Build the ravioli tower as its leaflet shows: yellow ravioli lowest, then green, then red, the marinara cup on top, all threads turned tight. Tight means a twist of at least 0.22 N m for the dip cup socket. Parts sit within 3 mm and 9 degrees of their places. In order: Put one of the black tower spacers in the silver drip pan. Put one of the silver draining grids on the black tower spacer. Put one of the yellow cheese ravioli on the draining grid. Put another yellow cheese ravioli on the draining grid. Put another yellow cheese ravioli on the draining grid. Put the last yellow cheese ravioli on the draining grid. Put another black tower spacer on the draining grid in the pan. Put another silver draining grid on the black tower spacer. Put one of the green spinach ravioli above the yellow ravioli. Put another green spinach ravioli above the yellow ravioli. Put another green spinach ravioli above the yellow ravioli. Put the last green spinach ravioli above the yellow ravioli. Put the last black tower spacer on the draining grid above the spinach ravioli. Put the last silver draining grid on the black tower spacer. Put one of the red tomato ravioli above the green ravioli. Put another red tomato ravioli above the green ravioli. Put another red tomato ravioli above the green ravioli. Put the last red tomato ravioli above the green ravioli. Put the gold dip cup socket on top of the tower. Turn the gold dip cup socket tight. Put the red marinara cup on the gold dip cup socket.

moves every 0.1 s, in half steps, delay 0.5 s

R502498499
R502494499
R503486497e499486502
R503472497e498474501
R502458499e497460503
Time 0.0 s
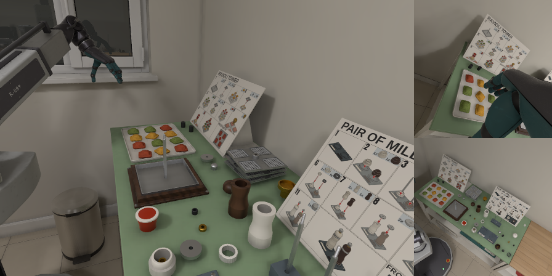C523 R396554523500600500600500504093t515490622i521603619m504605623r487605619l472601598e365513496

R502448499e499452504
R502448499e497450503
R503454497e499456502
R501454496e498454501
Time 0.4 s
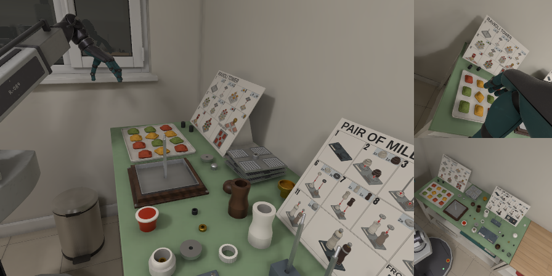C523 R396551523501600500600499504093t515490622i521603619m504605623r487605619l472601598e365512496

R501456496e498458501
R502456499e498456501
R502458499e499460504
R502456499e498456501
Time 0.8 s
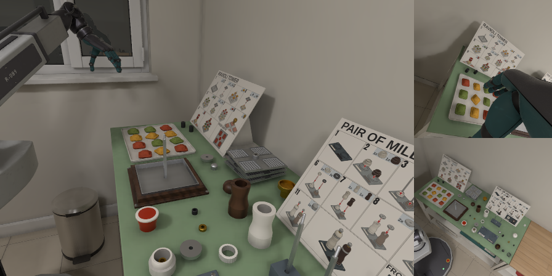C523 R396541524501600500600499504093t515490622i521603619m504605623r487605619l472601598e366502496

R502456499e498456501
R503458497e499458502
R503464497e500464500
R502474499e498472501
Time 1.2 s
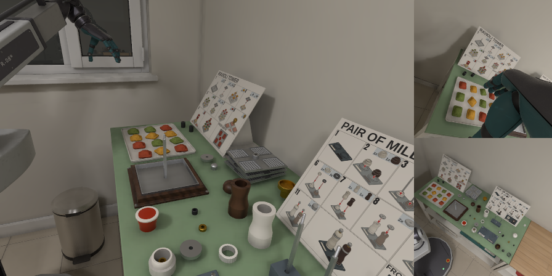C523 R396531524501600500600499504093t515490622i521603619m504605623r487605619l472601598e365492496

R502486499
hold
hold
hold
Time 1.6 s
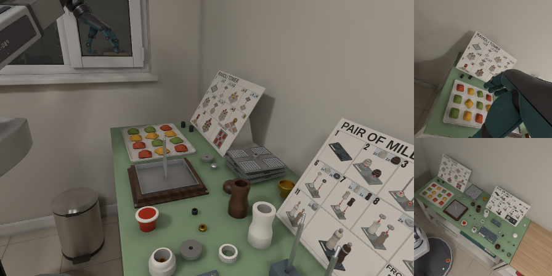C523 R396522523501600500600499504093t515490622i521603619m504605623r487605619l472601598e365483496

hold
hold
Ri499500500m500497500
Ri498500500m500484501r500487503l500496502
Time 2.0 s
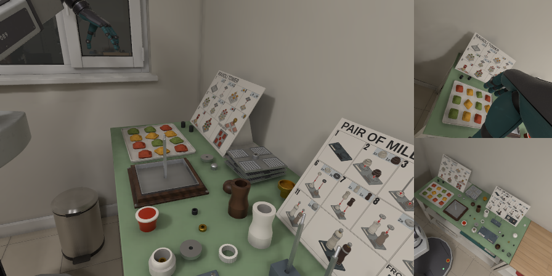C523 R396520524501600500600499504093t515490622i521603619m504605623r487605619l472601598e365479496

Ri496500500m500453490r500461499l501477507
Ri495500500m501443474r502436478l506450499
Rm503451465r503443462l509442480
Rm502475473r503466461l508455468
Rr501488476l505479474
Rm500497495r501497490l502494489
Rt500501500i500499500r501499496l502498493
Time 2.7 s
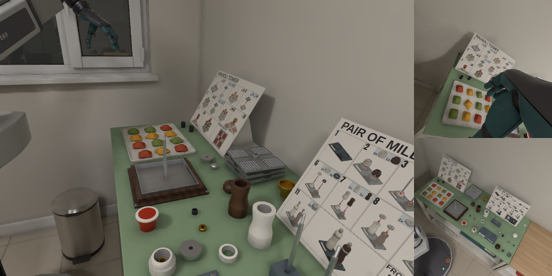C523 R396520524501600500600499504089t515490622i519603619m504586623r487591622l472595602e365479496

R513506498t500505500i500496501
R526516497502498501500t500508500i500493502
R549532498506494502500t500510500i500491503
R571548498508492502500t500511500
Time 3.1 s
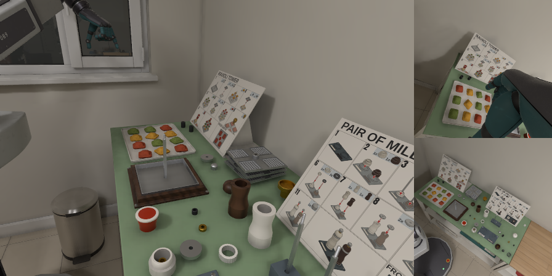C523 R396520524501600500600499504065t515490622i516603619m506537589r491533582l480534577e365479496

R592562500509488505500t500511500i500494501
R604572499513484506500t500511500i500494501
R609574498515482504500t500510500i500492501
R607574498516482503500t500507500i500492501
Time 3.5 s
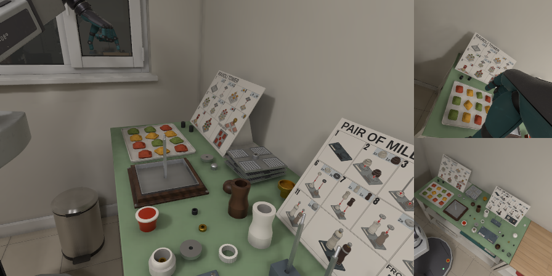C523 R399521524500600500600500505058t515495622i516600620m506536587r492532578l481532571e368481495

R607578498518482503500t500505500i499491501
R605580497517482505500t500504500i499490501
R604582499515482504500t500504500
R606582500515482504500t500505500i500498500
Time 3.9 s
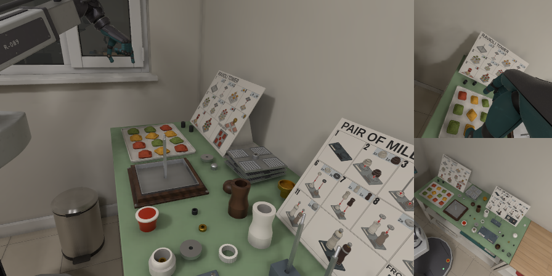C523 R417535524496600507599503514041t515508622i516591622m506536587r492532578l481532571e385492490

R604584499516482503500t500505500i500497500
R602582499516484503500t500500499i501491499m500500499r500499499
R604584499515484504500t500495500i500497500r500499500
R602584499515484504500t500498500
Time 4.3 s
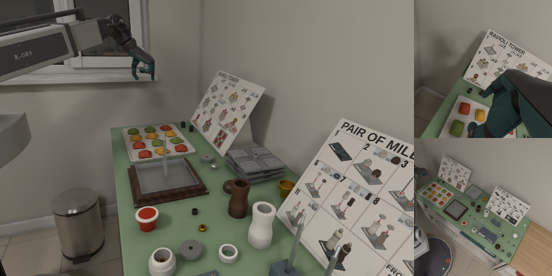C523 R439552525491598517596504528027t515515622i515580623m506536587r492532578l481532571e406507483

R602584499515484504500t500503500
R602580501515484504500
R584566499514484502500
R565554498512486501500
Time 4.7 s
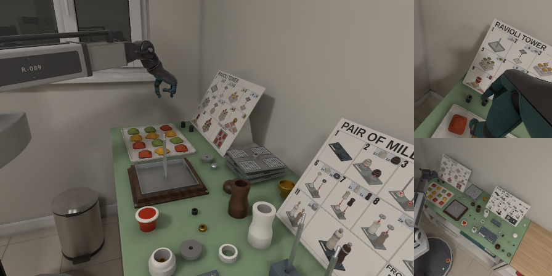C523 R461570525485595525591504541019t515520622i515574623m506536587r492532578l481532571e429523479

R538538499508492502500
R517526499506496502500
R502514499
R501504498
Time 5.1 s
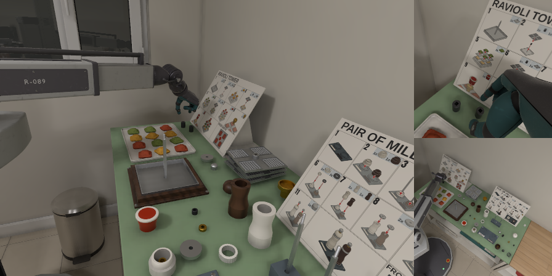C523 R482588526477592533585503553020t515520622i515574623m506536586r492531578l481532570e453541475

hold
hold
hold
hold
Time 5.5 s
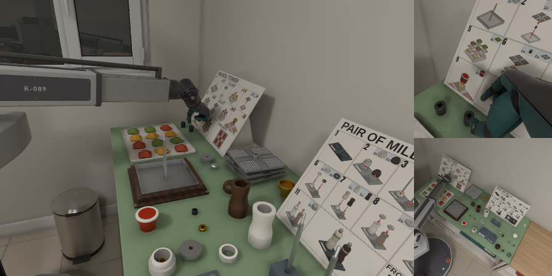C523 R491597526473589537581501559018t515521622i515574623m506536586r492531578l481532570e465550474

R503498497
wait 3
R496494505
R491486516
R483478528498498499500
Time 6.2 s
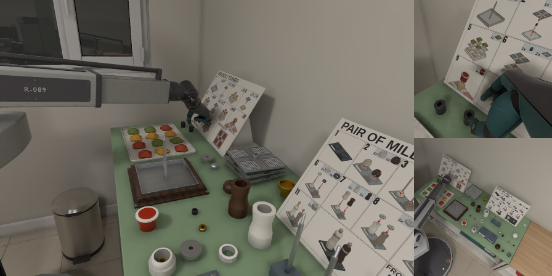C523 R491598526473589537581500559018t515521622i515574623m506536586r492531578l481532570e465551473

R479474536
R481478530
R489484518500498500500
R495490509
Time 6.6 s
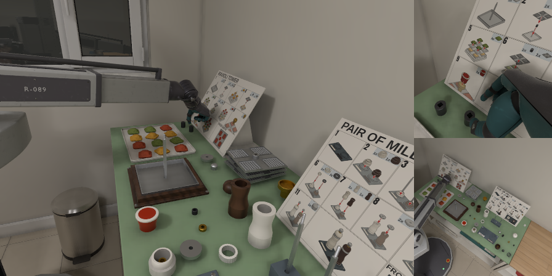C523 R490597527473589537581500559018t515521622i515574623m506536586r492531578l481532570e465551474

hold
hold
hold
B498496500
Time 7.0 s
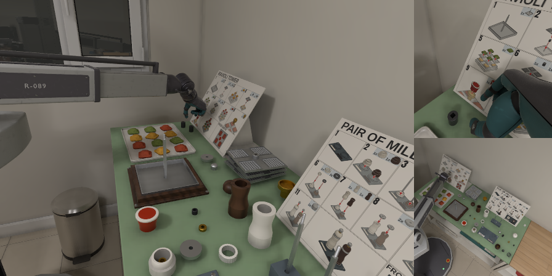C523 R486592534473589536580501560018t515521622i515574623m506536586r492531578l481532570e461546480

B494485500
B488472500
B485465500
B485465500
B488472500
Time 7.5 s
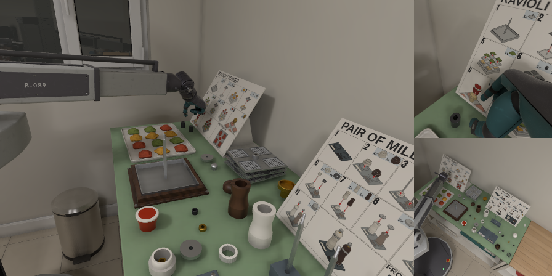C523 R486592535473589535580501560018t515521622i515574623m506536586r492531578l481532570e461545481

B494485500
hold
hold
hold
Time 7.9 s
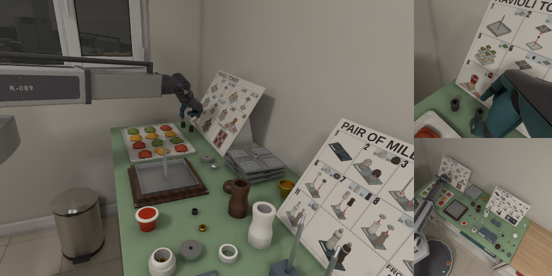C523 R482591523472589536580501560018t515521622i515574623m506536586r492531578l481532570e457545470

hold
hold
hold
hold
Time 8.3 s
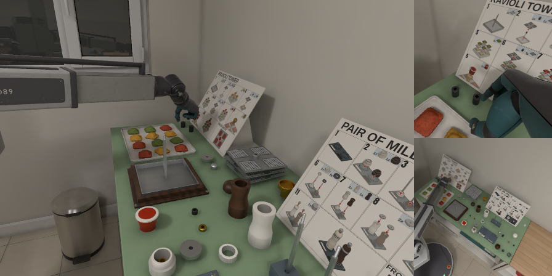C523 R479592516473589536580500560018t515521622i515574623m506536586r492531578l481532570e454546463

R509502505
R518506516
R531514530
R541518539
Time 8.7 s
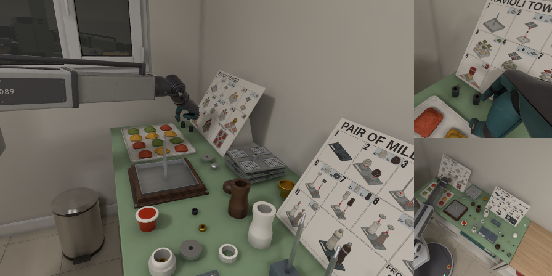C523 R479592516473589535580501560018t515521622i515574623m506536586r492531578l481532570e454545463

R541520537
R531518528
R518518516502502501500
R507518504
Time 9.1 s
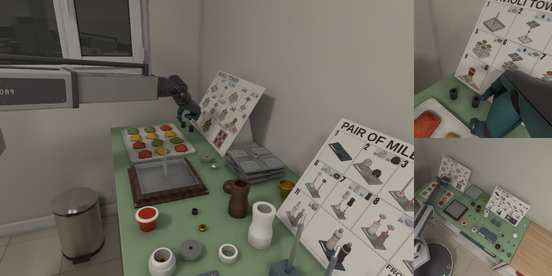C523 R481593519472589535580501560018t515521622i515574623m506536586r492531578l481532570e456546464

R501512498
hold
hold
hold
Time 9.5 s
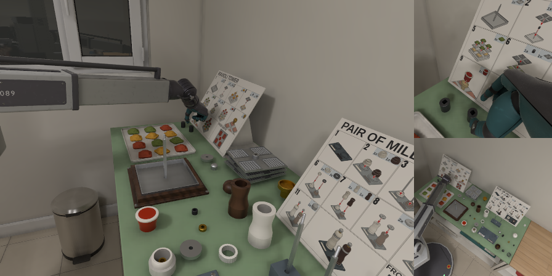C523 R489597527472589535580501560018t515521622i515574623m506536586r492531578l481532570e464550472

R498504501
R494512505501502498500
R494522507
R494528505
R497526503500502500500
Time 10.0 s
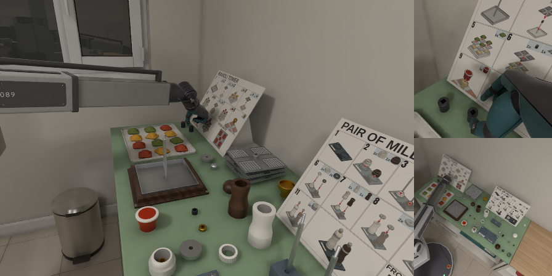C523 R489599527472589536580501560018t515521622i515574623m506536586r492531578l481532570e464552473

R500518500
R501508498
R501502498
hold
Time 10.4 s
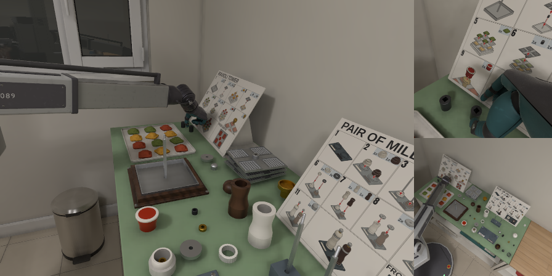C523 R488603528473589536581500559018t515521622i515574623m506536586r492531578l481532570e463555474

Rt500503500i500491499
Rt500504500i501489499
Rt500504500i501492499
Rt500504500i500497500
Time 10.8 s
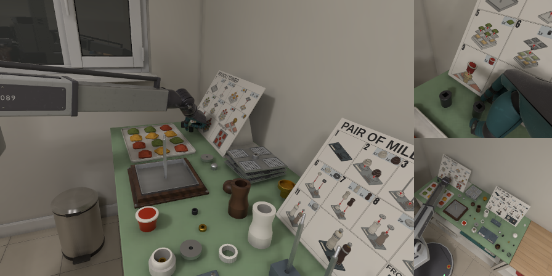C523 R488607528474589537581500558018t515521622i515574623m506536586r492531578l481532570e462559475

Rt500504500
Rt500504500
Rt499504500i500498500
Rt500504500i501496499
Rt499500500i500499500
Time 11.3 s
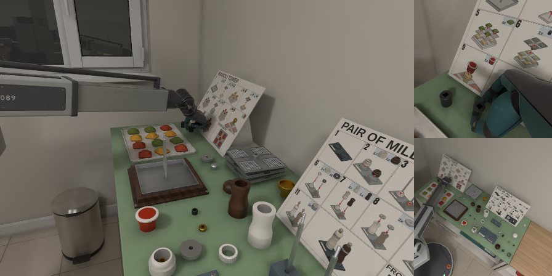C523 R488607528474589537581500558010t515525622i516564622m506536586r492531578l481532570e462559475

Rt501504498i501496499r500500499
Rt501509497i501492498m501499496r500499496l501499497
Rt501511497i501489498m501498496l502499496
Rm500498496r500499496
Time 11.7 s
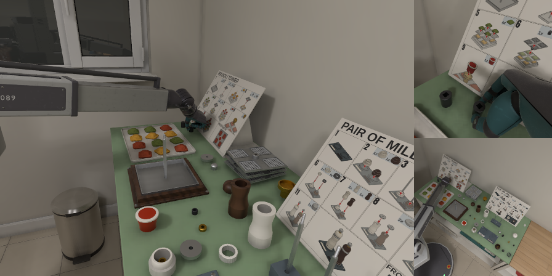C523 R488607528474589537581500558006t515529622i515564622m506536586r492531578l481532570e462559475

Rm500498496r500499496l502500496
Rm500498496r500499496l502500496
Rt501509497i501493498m500499496r500499496
Rt501506498i500497499m500499496r500499496l501499496
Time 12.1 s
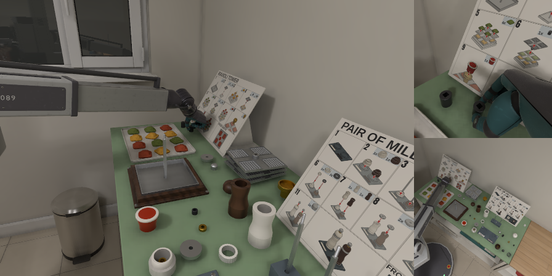C523 R488607528474589537581500558004t515530621i516563622m506536584r492530576l482532569e462559475

Ri500496499m500499496r500499496l500500497
Ri501494499m500500497
Rm500500497r500500497
Ri501493499
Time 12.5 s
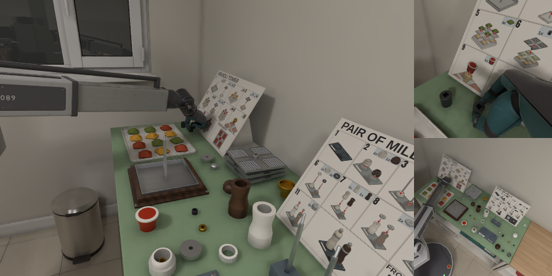C523 R488607528474589537581500558002t515530622i516562622m507533579r492529572l484531563e462559475

hold
hold
R501484498
R501472498
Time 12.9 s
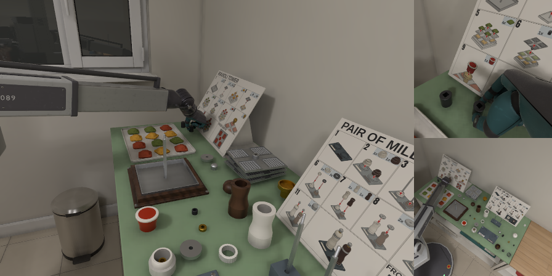C523 R488607528474589537581500558002t515530621i516563622m507533575r492528569l483531560e462559475

R501470490500498500500
R498472479500496500500
R496468451500496500500
R491464422500494500500
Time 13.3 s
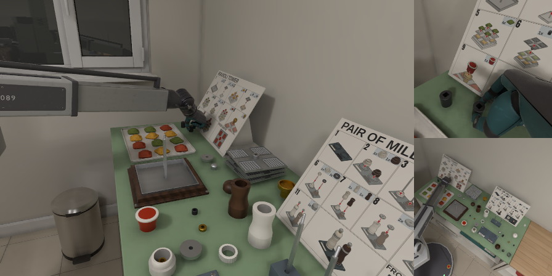C523 R488606528474589537581500558003t515530622i516562622m507533574r492528568l483531560e462559475

R488458399500494500500t502507498r499501498
R486452383499492502500t502509498i501493499m500500499
R486450377499492502500t502511497i501491498m500500498r500500497l500500499
R486452377500492500500t501512496i501489497m500500497r500500496l500500498
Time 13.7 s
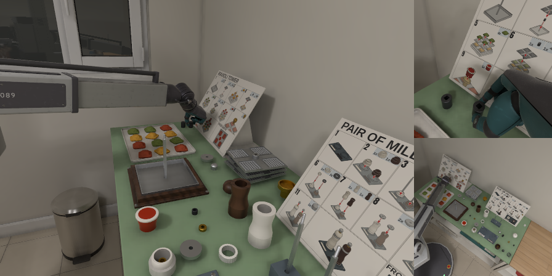C523 R487600525473589536580500560003t515530622i516562622m507533574r492528568l483531560e462554473

R486454377500492500500t501513496i502488497
R486452377499492502500t501514495i502486496r500500497l501500499
R486452377499492502500m500500499
R488454378499490502500
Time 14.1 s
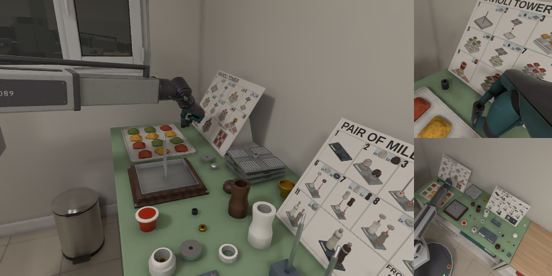C523 R484590503472589535577500564002t516530622i516562622m507533573r492529567l483531559e459546453

R486454375499490502500
R486456377498492501500
R486456375498492501500
R488458376499490502500
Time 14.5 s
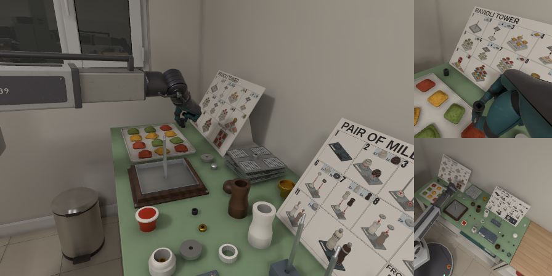C523 R480580476470589534574499567002t516530621i516562622m507533571r492529564l483531557e456537429

R487460380499490502500
R489466388499492502500
R492476414499492502500
R496488443499492502500
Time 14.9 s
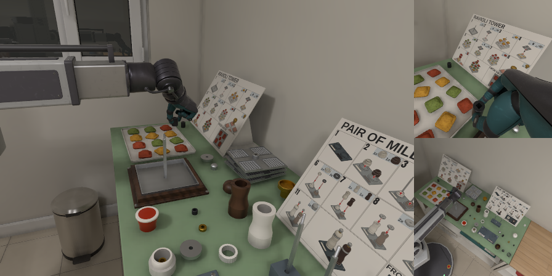C523 R476570450469590532570499572002t515531621i516562622m507533571r492529564l483531557e453528406

R501504469
R501514488t502512496i502489497m500500499
Rt501510497i501490498
R502504499t501505499i501495499
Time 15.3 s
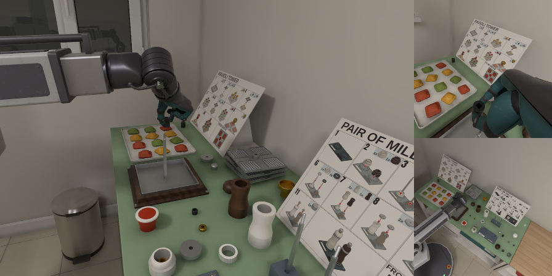C523 R473562425467589530566499575002t515530621i516562622m507533571r492529564l483531557e450522385

Rm500500501l501500502
Rm500500503r499501500l501500503
hold
R502500501500502500500
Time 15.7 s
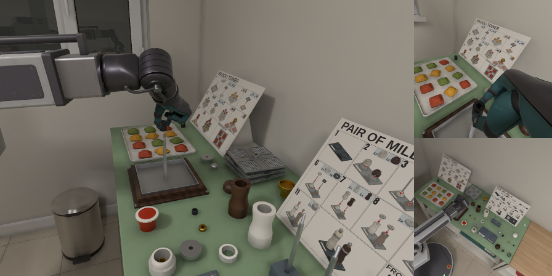C523 R472563420465589529563500577002t516531621i516562622m507533570r492529564l483531557e451522378

R502502501500504500500
R502506501500504500500
R502508501500504500500
R502510499m500500501r500500499l501500502
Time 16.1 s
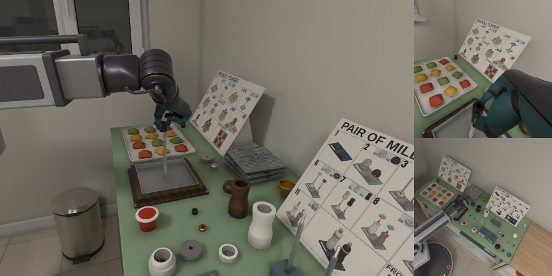C523 R473563420465589529563500577003t516530622i516562622m507533572r492529565l483531558e451522378

R502510499
R502510499
R501510498
R501510498
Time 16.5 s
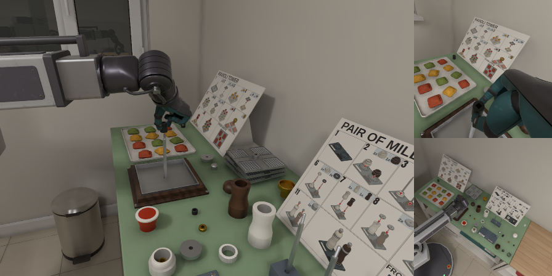C523 R473564421466589530565500576003t516530622i516562622m507533573r492529566l483531558e450522379

R502510499
R502510499
R501510498
R501510498
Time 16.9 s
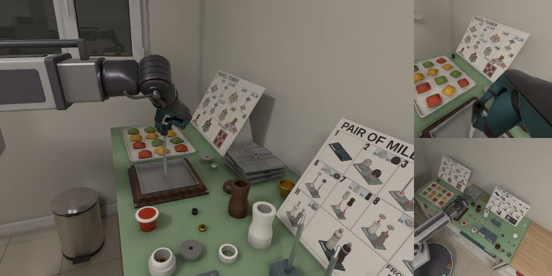C523 R473566421466589530566500575003t516530622i516562622m507533574r492529566l483531559e450524379

R502510499
R502510499
R502510499
R501508498
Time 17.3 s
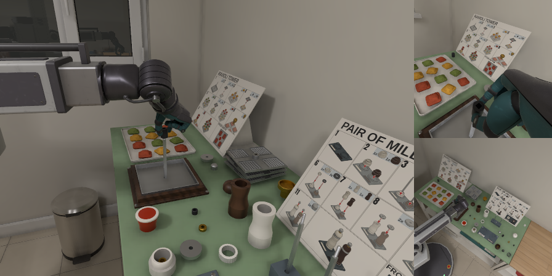C523 R473569421466589530566500575003t516530622i516562622m507533574r492529566l483531559e450526379

R501504498
hold
hold
R502514499
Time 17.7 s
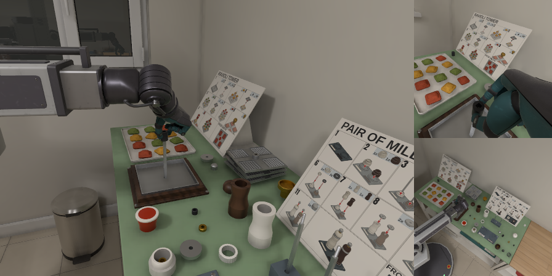C523 R473571421466589530566500575003t516530622i516562622m507533574r492529566l483531559e450528379

R502528499
R501542498
R501554496
R503560497
R502560499t501508498i500493499
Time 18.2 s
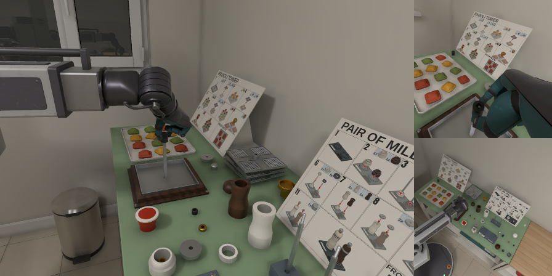C523 R473572421466589530566500575003t516530622i516562622m507533574r492529566l483531559e450529379

R501560498t502509497i501491498m500500498r500500497l501500500
R501560498t501511497i501489498m500500497l500500499
R502556499t502512496i502488497
R502550499t501513496i502486497m500500498
